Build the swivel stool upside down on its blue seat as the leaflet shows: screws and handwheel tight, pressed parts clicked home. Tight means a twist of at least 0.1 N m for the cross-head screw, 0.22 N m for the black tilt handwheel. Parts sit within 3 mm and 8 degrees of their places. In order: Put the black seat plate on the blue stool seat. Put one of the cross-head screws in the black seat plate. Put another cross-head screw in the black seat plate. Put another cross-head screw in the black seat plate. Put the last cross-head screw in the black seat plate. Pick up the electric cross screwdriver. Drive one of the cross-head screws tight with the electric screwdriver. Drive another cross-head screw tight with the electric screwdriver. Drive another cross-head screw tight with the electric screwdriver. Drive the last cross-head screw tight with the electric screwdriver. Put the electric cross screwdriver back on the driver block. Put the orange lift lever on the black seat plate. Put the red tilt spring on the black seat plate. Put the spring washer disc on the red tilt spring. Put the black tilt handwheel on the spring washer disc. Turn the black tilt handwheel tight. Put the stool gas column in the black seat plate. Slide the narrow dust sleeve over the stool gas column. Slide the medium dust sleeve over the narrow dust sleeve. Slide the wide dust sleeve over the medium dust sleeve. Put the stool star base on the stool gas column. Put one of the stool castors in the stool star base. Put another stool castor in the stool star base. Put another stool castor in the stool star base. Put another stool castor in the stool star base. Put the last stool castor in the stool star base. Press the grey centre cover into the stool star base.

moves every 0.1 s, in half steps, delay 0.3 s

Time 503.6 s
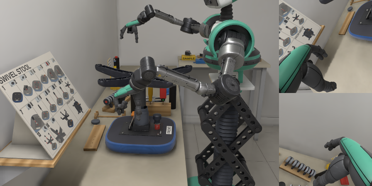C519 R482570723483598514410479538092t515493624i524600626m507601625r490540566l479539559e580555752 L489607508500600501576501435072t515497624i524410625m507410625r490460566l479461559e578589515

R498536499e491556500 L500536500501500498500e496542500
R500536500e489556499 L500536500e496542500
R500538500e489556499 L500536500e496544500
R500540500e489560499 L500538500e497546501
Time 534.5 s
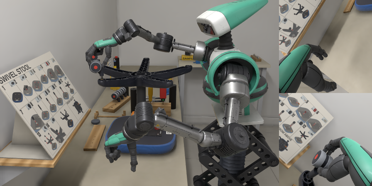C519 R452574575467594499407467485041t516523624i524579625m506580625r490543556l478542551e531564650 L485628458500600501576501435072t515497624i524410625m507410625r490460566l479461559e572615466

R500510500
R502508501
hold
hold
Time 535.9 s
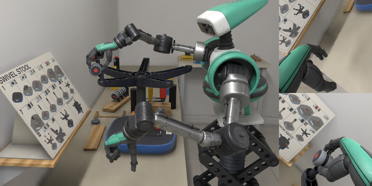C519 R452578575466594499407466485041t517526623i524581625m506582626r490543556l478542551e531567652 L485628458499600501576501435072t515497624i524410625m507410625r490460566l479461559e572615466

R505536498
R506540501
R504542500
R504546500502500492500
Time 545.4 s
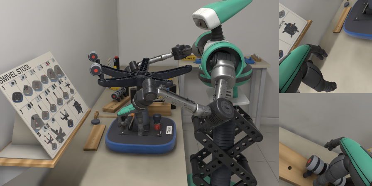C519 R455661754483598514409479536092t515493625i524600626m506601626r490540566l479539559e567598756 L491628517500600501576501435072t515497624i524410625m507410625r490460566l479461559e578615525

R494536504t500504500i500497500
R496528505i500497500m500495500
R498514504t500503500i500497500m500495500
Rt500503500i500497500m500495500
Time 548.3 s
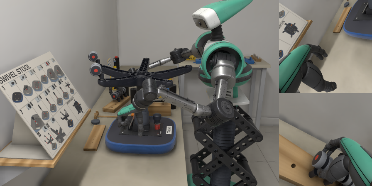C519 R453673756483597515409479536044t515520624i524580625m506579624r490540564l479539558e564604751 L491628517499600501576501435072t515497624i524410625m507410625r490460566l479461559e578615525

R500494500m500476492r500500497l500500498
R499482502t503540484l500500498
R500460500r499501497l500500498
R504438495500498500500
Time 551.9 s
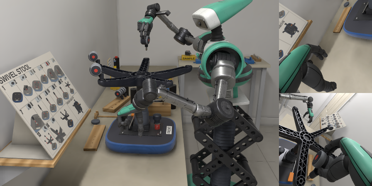C519 R508564682484596476467472410041t515522624i523578625m506579626r490543556l478542551e572572761 L491628517499600501576501435072t515497624i524410625m507410625r490460566l479461559e578615525

R502500501
hold
R500500500
hold
R500500500498500499500
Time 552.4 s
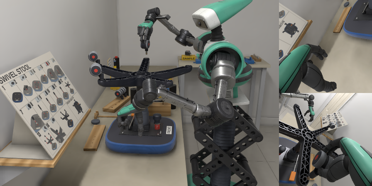C519 R508568682484596476467472410041t515522624i523578625m506579626r490543556l478542551e574574763 L491628517500600501576501435072t515497624i524410625m507410625r490460566l479461559e578615525

R499502502496500498500
R498504504494500499500
R497506505491500500500
R497508505489500499500
R497508505492500498500
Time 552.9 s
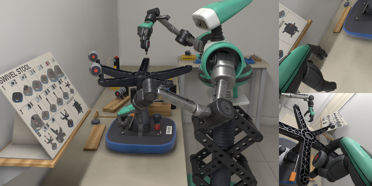C519 R508569682484595475467471410041t515522624i523578625m506579626r490543556l478542551e574575763 L491628517500600501576501435072t515497624i524410625m507410625r490460566l479461559e578615525

R498506504494500499500
hold
hold
hold
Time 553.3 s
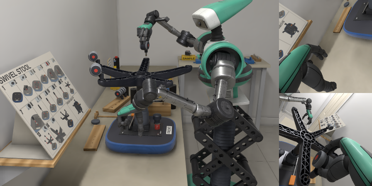C519 R507570683485594468466465412041t515522624i523578625m506579626r490543556l478542551e577577764 L491628517500600501576501435072t515497624i524410625m507410625r490460566l479461559e578615525

R501502498
R501506498
R501508498
R501508498
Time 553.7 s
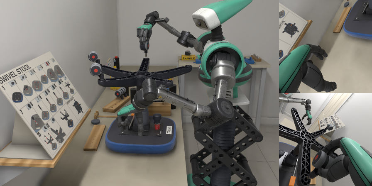C519 R507571683485593467466464413041t515522624i523578625m506579626r490543556l478542551e577577764 L491628517500600501576501435072t515497624i524410625m507410625r490460566l479461559e578615525

R502510501
R502510501
R500508500
R500508500e505498503
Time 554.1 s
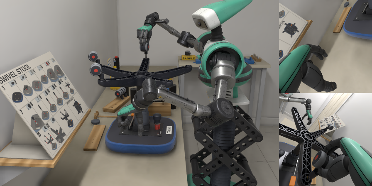C519 R507573683485593467466464413041t515522624i523578625m506579626r490543556l478542551e578578764 L491628517500600501576501435072t515497624i524410625m507410625r490460566l479461559e578615525

R500508500e509498504
R500508500e505500503
R501508498e505502503
R503510499
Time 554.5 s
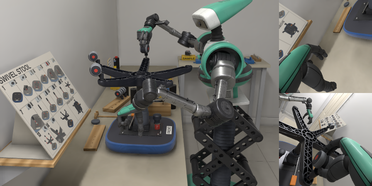C519 R507575683485593467466464413041t515522624i523578625m506579626r490543556l478542551e579578765 L491628517500600501576501435072t515497624i524410625m507410625r490460566l479461559e578615525

R500508500
R500508500
R500506500
hold
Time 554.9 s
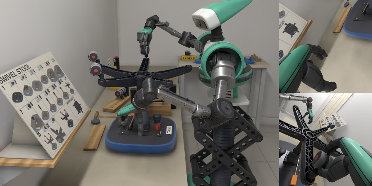C519 R508577683485593467466464413041t515522624i523578625m506579626r490543556l478542551e580578765 L491628517499600500576501435072t515497624i524410625m507410625r490460566l479461559e577615525

hold
R500502500t503542482i499479495m500474490
R501506503t504544480i499477495m500473489
R501510503t504545480
R501514503m499472489
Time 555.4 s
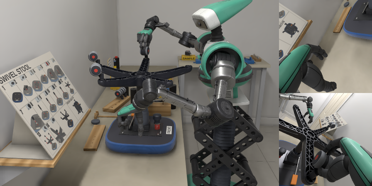C519 R508578683485593467466464413041t515522624i523578625m506579626r490543556l478542551e580578765 L491628517499600501576501435072t515497624i524410625m507410625r490460566l479461559e577615525

R500518504
R499522506t506542481i497475494m498470488
R499526506501500498500
R499528506
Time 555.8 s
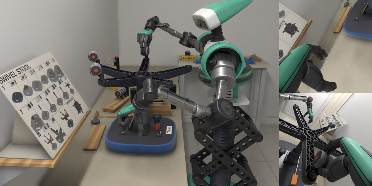C519 R508578683485593467466464413041t513524624i524579625m507581626r490543556l478542551e581579766 L491628517499600501576501435072t515497624i524410625m507410625r490460566l479461559e577615525

R498530508t507541481m498470490
R498534508
R498538508
R498542508
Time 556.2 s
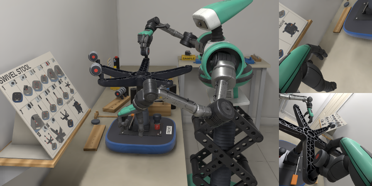C519 R508579683484593466466463413041t513526623i524581625m507583626r490543556l478542551e582579766 L491628517499600501576501435072t515497624i524410625m507410625r490460566l479461559e577615525

R498546508
R495500502501500498500
hold
R495504502
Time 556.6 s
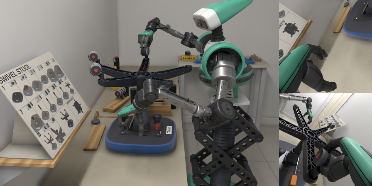C519 R509580684483592465467461414041t512530622i524585625m507586626r490543556l478542551e584580767 L491628517499600501576501435072t515497624i524410625m507410625r490460566l479461559e577615525

Rt507540481i497473495m498470491
L500500500
hold
R497506505t503524492i499485498m499483496
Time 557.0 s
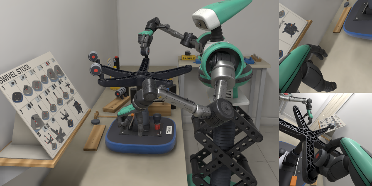C519 R508579684483592464467461414041t513528623i524582625m507584626r490543556l478542551e583580767 L491628517499600501576501435072t515497624i524410625m507410625r490460566l479461559e577615525

R497502505t500502500i500498500m500498500
R500492509t500499500i500501500m500501500
R502478514t500498500i500501500m500502500
R506456520t500498500i500501500m500502500
R513434524t500497500i500502500m500502500
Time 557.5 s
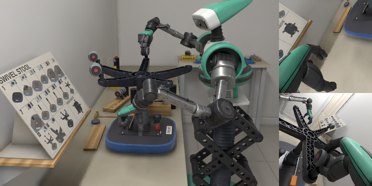C519 R508579684483592465467461414042t513527623i524583625m507584626r490543556l478542551e583580767 L491628517499600501576501435072t515497624i524410625m507410625r490460566l479461559e577615525

R512416521t501487501i500507500m499506499r500499502l500500502
R507402512t501479501i500512500m499511499r500498506l501498505e470472488
R497412510500504500500t501476501i499513500m499515499r500498504l501497505e469466485
R485444522501512498500t501479501i499514499m500515500r500498506l501498505
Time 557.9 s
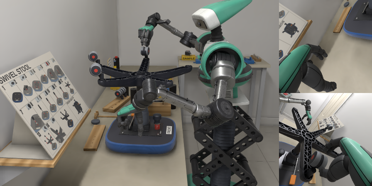C519 R510571688483592465467462414046t513525623i524585626m507587627r490543556l478542551e582578766 L490628517500600500576501435072t515497624i524410625m507410625r490460566l479461559e577615525

R477492538501522498500t501487500m500508499r500499505l500500503
R470542552502530496500i500503500m500502500r500499505l500500503
R467574560502532496500i500498501m500497500r500500502
R465584559504532497500t500499500i500497501m500496500r500500501
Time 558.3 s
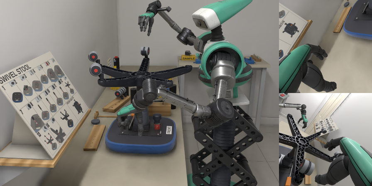C519 R509553691482592466463462415087t514500625i524601625m507602626r490541561l478539556e577572764 L490628517499600501576501435072t515497624i524410625m507410625r490460566l479461559e578615525

R466584557504534497500i500496501m500496500l501500501
R467584555504534497500
R467584555504534495500
R464582556504534495500
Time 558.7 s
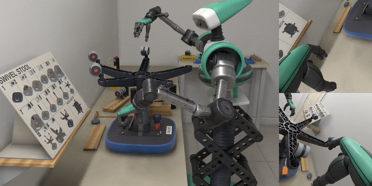C519 R502566703478593472444464425094t515494624i523603625m507603626r490540565l478539559e586576767 L491628517500600501576501435072t515497624i524410625m507410625r490460566l479461559e578615525

R464584556504532497500
R466584557504532497500
R466584557504534497500
R466584557504534497500
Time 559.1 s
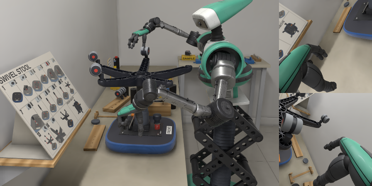C519 R494584715475595480426468441090t515493624i523596627m507601626r490540566l479539560e594578769 L491628517499600501576501435072t515497624i524410625m507410625r490460566l479461559e578615525

R464584556504534497500
R464584556504534497500
R465584554504534497500
R465582554504534495500
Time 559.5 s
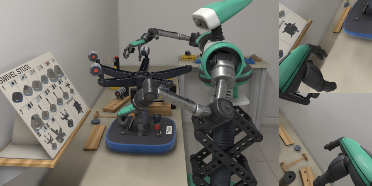C519 R486602728473596488413471461090t515493624i523596627m507601626r490540566l479539560e598580770 L491628517499600501576501435072t515497624i524410625m507410625r490460566l479461559e578615525

R464582556504534495500e473512496
R464582556504532497500
R462582555504532497500
R462584555504534497500
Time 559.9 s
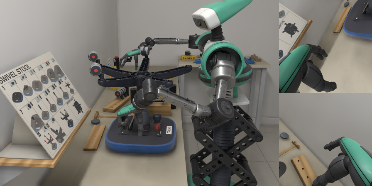C519 R479620740474597497405474483090t515493624i523596627m507601626r490540566l479539560e595583769 L491628517499600501576501435072t515497624i524410625m507410625r490460566l479461559e578615525

R462582557505536498500
R464584556505534498500
R466580552504532497500
R468572549504530497500
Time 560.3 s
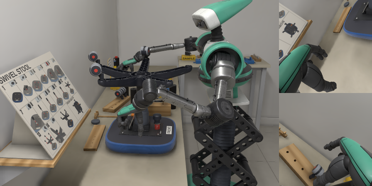C519 R471638752477597505403477506090t515493624i523596627m507601626r490540566l479539560e588587767 L491628517499600500576501435072t515497624i524410625m507410625r490460566l479461559e577615525

R472558540504526497500
R481540526503518499500
R488522516502510501500
hold
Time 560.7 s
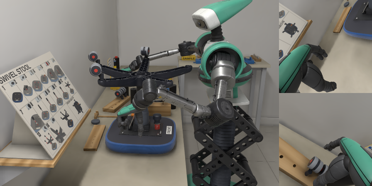C519 R463655764481598512406479528090t515493624i523596627m507601626r490540566l479539560e578595763 L491628517499600500576501435072t515497624i524410625m507410625r490460566l479461559e577615525

R499502502500502500500
hold
hold
hold
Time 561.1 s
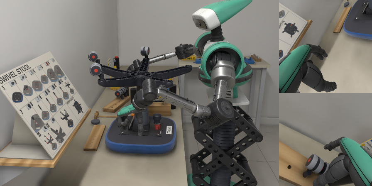C519 R460661768483598514409479535090t515493624i523596627m507601626r490540566l479539560e573598760 L491628517500600501576501435072t515497624i524410625m507410625r490460566l479461559e577615525

R500498500
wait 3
R496516503500498500500t500504500i501503498m500496500
R494532504500496500500i501503498e486506491
R492542503500496500500t500504500i500504498m500496500
R492536503t500504500i500504498m500496500
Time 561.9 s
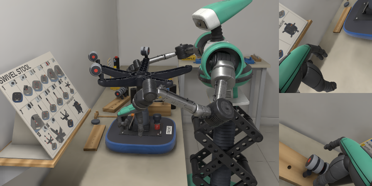C519 R460661768483598514409479536090t515493624i523596627m507601626r490540566l479539560e573598760 L491628517500600501576501435072t515497624i524410625m507410625r490460566l479461559e577615525

R496534505500498500500t500504500i500504498m500496500
R496526505t500504500i501504498m500496500
R499516502t500503500i501509498m500496500
Rt500503500m500495500
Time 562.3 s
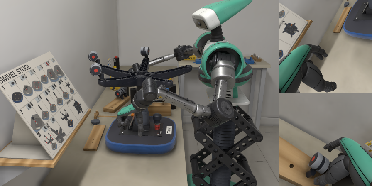C519 R459669769483598514408479534082t515498625i523595627m506596626r490540566l479539560e570600758 L491628517500600500576501435072t515497624i524410625m507410625r490460566l479461559e577615525

Rt500503500i500508498m500495500
Rt500503500m500495500
Rt500503500m500495500
Rt500503500m500495500
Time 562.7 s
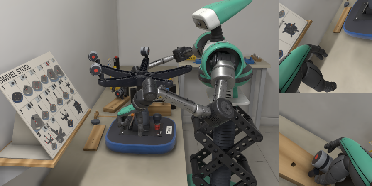C519 R458673770483598514408479533077t515503625i524600626m506591626r490540566l479539560e569602756 L491628517500600501576501435072t515497624i524410625m507410625r490460566l479461559e577615525

Rt500503500m500495500
Rt500503500m500495500
Rt500503500m500495500
Rt500503500m500500499
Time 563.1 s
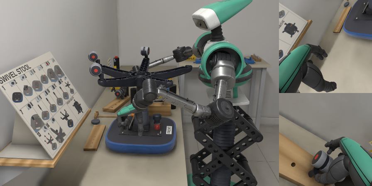C519 R458673770483598514408479533073t515506625i524604625m506584626r490540566l479539560e569602756 L491628517500600501576501435072t515497624i524410625m507410625r490460566l479461559e577615525

Rt500503500
Rm500501500
Rt500503500
Rt500503500
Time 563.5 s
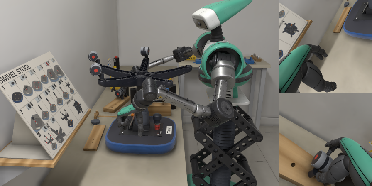C519 R458673770483598514408479533068t515509625i524604625m506581626r490540566l479539560e569602756 L491628517500600501576501435072t515497624i524410625m507410625r490460566l479461559e577615525

hold
Rt500502500
Rt500502500
Rt500502500
Rt500502500
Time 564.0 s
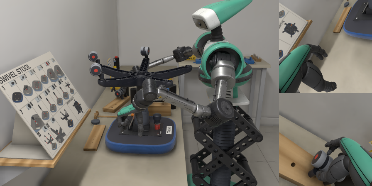C519 R458673770483598514408479533064t515514625i524604625m506583626r490540566l479539560e569602756 L491628517500600501576501435072t515497624i524410625m507410625r490460566l479461559e577615525

Rt500502500
Rt500502500
Rt500502500
R500500500
Rt500502500
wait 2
Rt500505499i500496501m500495499
Rt501522495i499487503m500487497r500500498l500500498
Rt503536488i499479504m499480495r500500497
Rt503538486i499480503m499479494l501500497
Rt503536486i499485500m499476493r500500497
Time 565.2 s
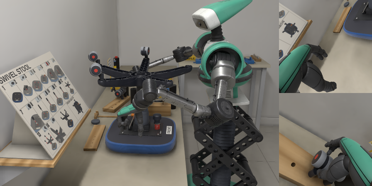C519 R458673770483598514408479533060t515518625i524603625m506582626r490540566l479539560e569602756 L491628517500600501576501435072t515497624i524410625m507410625r490460566l479461559e577615525

Rt503533487i499487499m500473492r500500497l501501498
R500500500l500500498
R500490500r500500497l500500498
R500474500t503534486i500489500l500500498
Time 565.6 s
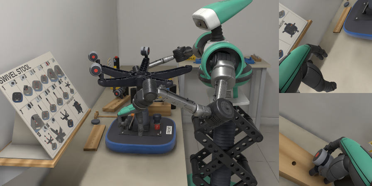C519 R458673770482597514408479533044t516526623i523588629m505583626r490540563l479539557e569602756 L491628517499600501576501435072t515497624i524410625m507410625r490460566l479461559e577615525

R500448496
R505428489500496500500m500473491r500501497l500501498
R517416475500486500500
R524410458497476501500t502534486i500488499m500468489l500501498
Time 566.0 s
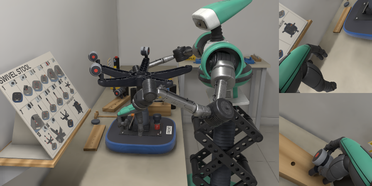C519 R458671770483597514408479533043t516526624i522587628m506582626r490540560l479540554e570601757 L490628517500600500576501435072t515497624i524410625m507410625r490460566l479461559e577615525

R530408448496470503500
R530408446498470504500r500501499l500501499
R530406446498470504500e543462521
R531406444496468503500e534464516
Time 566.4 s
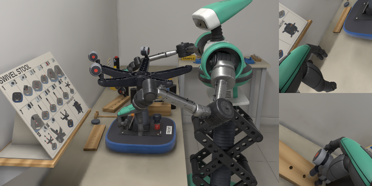C519 R461654764481597512405478525042t516528623i523585628m506583627r490541557l478541552e576595762 L491628517500600501576501435072t515497624i524410625m507410625r490460566l479461559e577615525

R531406444496468503500t504534485m499468488r500502499e532468513
R531408444497470501500
R529406445496470503500
R530406446496470503500
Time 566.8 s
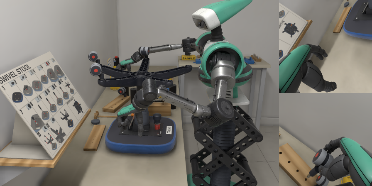C519 R468634753476597506403476503041t515527623i523585627m507583627r490542556l478542551e586587767 L491628517500600501576501435072t515497624i524410625m507410625r490460566l479461559e577615525

R530406446496470503500
R530404446498468504500
R529406443498468504500
R529406443496470503500
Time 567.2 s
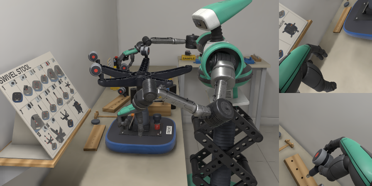C519 R474615741473596499405474482042t516527623i523585627m507583627r490543555l478542551e591582769 L491628517500600501576501435072t515497624i524410625m507410625r490460566l479461559e577615525

R529406443496470503500
R529406445496470503500
R529406445497470501500
R529404445499470502500
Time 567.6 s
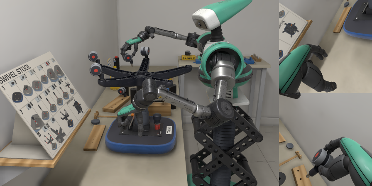C519 R481595729472596492412471462042t516527623i523585627m507583627r490543555l478542551e592580769 L491628517500600501576501435072t515497624i524410625m507410625r490460566l479461559e577615525

R529406445498470504500e463476489
R529406445496470503500e462472486
R530406446496470503500
R530406446496470503500
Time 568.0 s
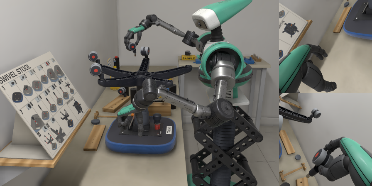C519 R488575717473595486423469443042t516527623i523585627m507583627r490543555l478542551e586577767 L491628517500600500576501435072t515497624i524410625m507410625r490460566l479461559e577615525

R529410443498470504500
R530410441498468504500
R531416435498468504500
R530424428496468503500
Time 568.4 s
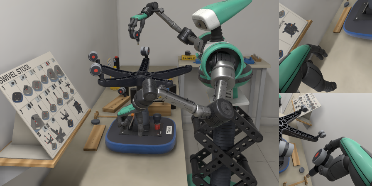C519 R494555705475594478439467428042t516527623i523585627m507583627r490543555l478542551e577571764 L491628517499600500576501435072t515497624i524410625m507410625r490460566l479461559e577615525

R531438417498470504500e455460459
R532452406499472502500e462466459
R531468399500480500500t504534486m499468487e467472462
R529486394500488500500e471474464
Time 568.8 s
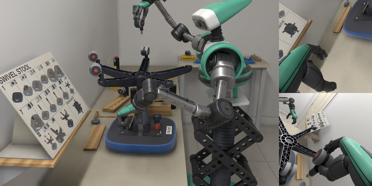C519 R501537691478593471458464416042t516527623i523585627m507583627r490543555l478542551e565564756 L491628517500600500576501435072t515497624i524410625m507410625r490460566l479461559e577615525

R525502392502494501500
R522516393503494499500
R522524395501494498500
R520528394500494500500
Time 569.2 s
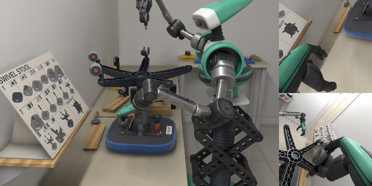C519 R508530670482593469472465411042t517527623i523584627m507583627r490543555l478542551e558556747 L491628517500600501576501435072t515497624i524410625m507410625r490460566l479461559e578615525

R519528396500494500500e475486459
R522528395500494500500
R522530395500494500500
R522530395502494501500
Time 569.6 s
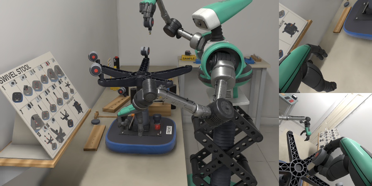C519 R513535647484594470476467409042t517527623i523584627m507583627r490543555l478542551e551555739 L491628517500600500576501435072t515497624i524410625m507410625r490460566l479461559e578615525

R522528395503494499500e476482435
R522528395e480482435
R521528397500496500500e480488431
R521528397500494500500e484486426
